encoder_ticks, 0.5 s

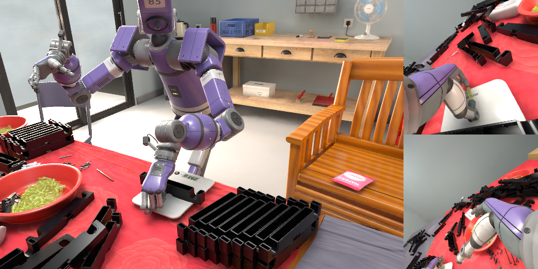R joints 76 39 -12 126 -123 74 -88, 552 -103 324, 24 89 -38, 95 -29 -9, 96, tips 15 -12 123, 21 106 124, 4 106 125, -13 107 122. L joints 64 38 -15 88 27 -74 25, 621 352 13, 2 0 -100, -97 -23 -2, 23, tips 16 -20 106, 17 -73 107, 6 -44 74, -10 -40 66. Torso joints 304. Camera 1169 872 557, -77 -50 -40, -53 85 -3
2908,2489,1908,3478,651,2895,1049,96,15,-12,123,21,106,124,4,106,125,-13,107,122,2775,2480,1873,3054,2357,1208,2329,23,16,-20,106,17,-73,107,6,-44,74,-10,-40,66,304

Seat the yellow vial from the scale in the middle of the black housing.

2908,2489,1907,3477,651,2895,1049,96,15,-12,123,21,106,124,4,106,125,-13,107,122,2775,2480,1874,3055,2357,1207,2330,14,16,-25,106,17,-68,106,6,-44,72,-10,-40,64,304
